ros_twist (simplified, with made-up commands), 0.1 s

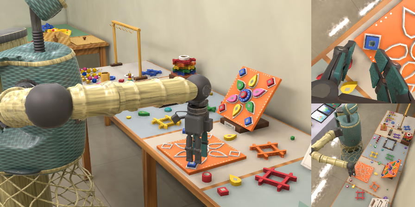R 725 -144 871, 0 0 -100, 14 99 0, 40. Base. Camera 1027 -1324 1487, -33 88 -34, 94 34 -3

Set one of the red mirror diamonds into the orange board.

twist: {linear: {x: 0.190, y: -0.141, z: 0.010}, angular: {x: 0.01, y: 0.00, z: -1.25}}
gripper: {position: 0.040}
cmd_vel: {linear: {x: 0.000, y: 0.000}, angular: {z: 0.00}}
